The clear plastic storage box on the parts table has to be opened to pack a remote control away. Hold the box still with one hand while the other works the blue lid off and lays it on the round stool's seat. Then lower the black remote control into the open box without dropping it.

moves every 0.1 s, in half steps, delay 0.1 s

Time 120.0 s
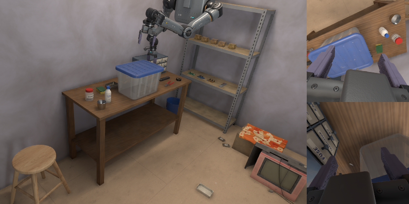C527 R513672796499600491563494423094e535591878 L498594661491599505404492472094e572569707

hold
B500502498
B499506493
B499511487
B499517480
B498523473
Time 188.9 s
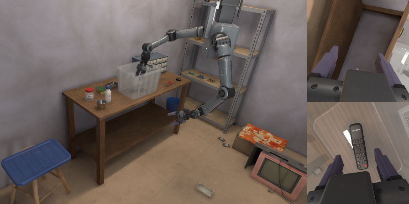C527 R487689729479597489451500587068e553592782 L565744649415547524455412513080e649646602

R520408500e503450537
R528410500
R537412497
R540416497
R535428498e509460525
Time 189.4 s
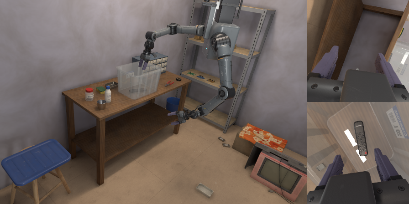C527 R493663729479597489451500587068e554580792 L565744649415547524455412513080e649646602

R527444498e503456514
R520464497e502466507 Le499498501
R511482500e501482504
R503492500
hold
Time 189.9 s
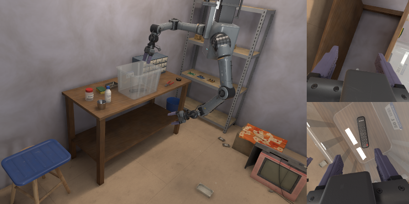C527 R500649729479597489451500587068e555571796 L565744649415547524455412513080e649646602

R500500497
hold
hold
hold
hold
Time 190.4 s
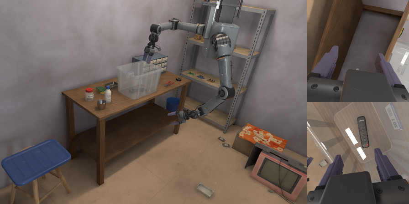C527 R500649729480597489451500587068e555571795 L565744649415547524455412513080e649646602

hold
hold
hold
hold
hold
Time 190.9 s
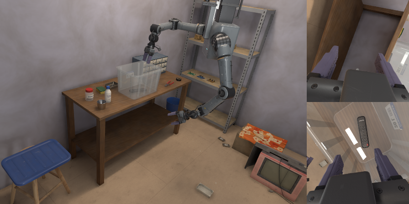C527 R500649729480597489451500587068e555571795 L565744649415547524455412513080e649646602

done
